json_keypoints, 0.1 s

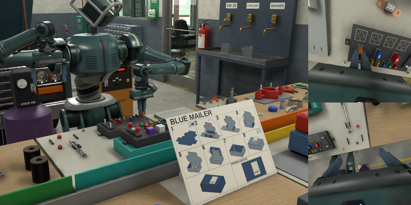R 336 -338 1125, 1 0 -100, -2 -100 0, 110. L 376 81 918, 1 0 -100, -2 -100 0, 8. Base. Camera 1672 -718 1431, -79 53 -29, 56 83 0
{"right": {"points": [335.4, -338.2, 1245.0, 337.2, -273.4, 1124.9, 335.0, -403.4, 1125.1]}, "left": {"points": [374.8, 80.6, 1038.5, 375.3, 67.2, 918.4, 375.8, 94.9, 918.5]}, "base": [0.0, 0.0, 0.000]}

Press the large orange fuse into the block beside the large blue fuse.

{"right": {"points": [335.3, -337.9, 1244.7, 337.1, -273.2, 1124.6, 334.8, -403.1, 1124.8]}, "left": {"points": [375.1, 80.8, 1026.6, 375.6, 71.3, 906.6, 375.9, 91.3, 906.7]}, "base": [0.0, -0.1, 0.000]}
